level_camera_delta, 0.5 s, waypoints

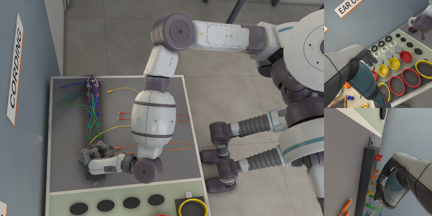R -73 1024 353, -50 40 77, -84 -2 -54, 0, tips 23 47 133, 27 69 136, 9 56 78. L 377 815 -39, 0 100 0, 99 0 11, 119, tips 21 14 152, 30 -130 154, 6 -130 154. Base. Camera 1068, 17 87 46, 98 -19 0

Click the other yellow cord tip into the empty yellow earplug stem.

R509470502495507497502t501495500i499506500m500498510 L500500500 B500500500
